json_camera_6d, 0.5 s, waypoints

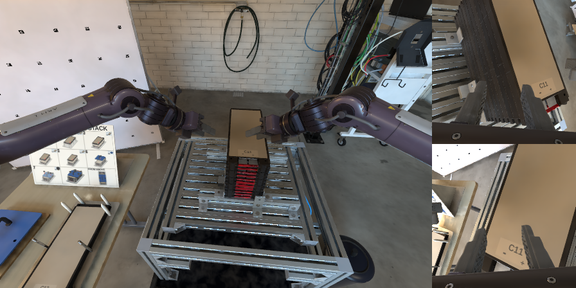R 129 -31 621, -57 18 80, 82 14 55, 42. L -32 -39 630, 64 24 73, 76 -6 -64, 41. Base. Camera 721, 0 -74 -67
{"right": {"position": [0.129, -0.031, 0.621], "rotation": [0.008, -0.974, 0.228, 0.821, 0.137, 0.555], "gripper": 0.042}, "left": {"position": [-0.032, -0.039, 0.630], "rotation": [0.116, -0.968, 0.221, 0.763, -0.056, -0.644], "gripper": 0.041}, "base": [0.000, 0.000, 0.000]}

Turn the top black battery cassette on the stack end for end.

{"right": {"position": [0.128, -0.031, 0.621], "rotation": [0.007, -0.974, 0.228, 0.822, 0.135, 0.553], "gripper": 0.041}, "left": {"position": [-0.034, -0.039, 0.631], "rotation": [0.114, -0.969, 0.221, 0.762, -0.058, -0.646], "gripper": 0.041}, "base": [0.016, -0.065, -0.003]}
